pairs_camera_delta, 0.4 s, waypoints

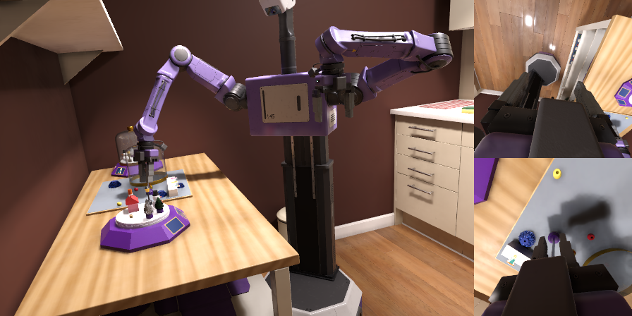R -371 87 1376, -1 100 5, -87 -3 49, 27. L 294 -128 1021, 10 96 24, -96 16 -25, 94. Base. Camera 459, -10 -96 -24

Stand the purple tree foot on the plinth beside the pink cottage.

R: position x=+0 y=+2 z=+0 rotation rx=-0.2 ry=-0.1 rz=+0.6 grip=-27 | L: position x=+1 y=-1 z=+0 rotation rx=-0.1 ry=+0.3 rz=+0.1 | base forward=+0 left=+0 turn_left=+0.0
